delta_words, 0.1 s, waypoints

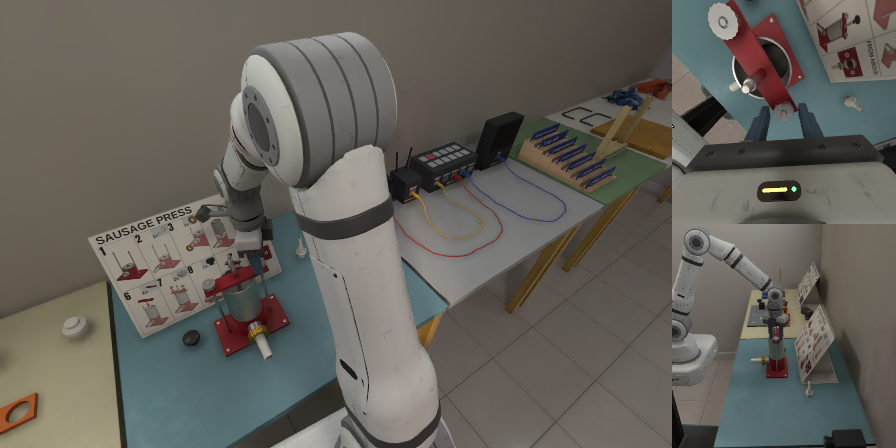R -179 550 477, 0 100 0, -11 0 99, 41. Base. Camera 775, 0 67 74, 100 0 0

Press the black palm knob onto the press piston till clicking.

R down 1 B500500500
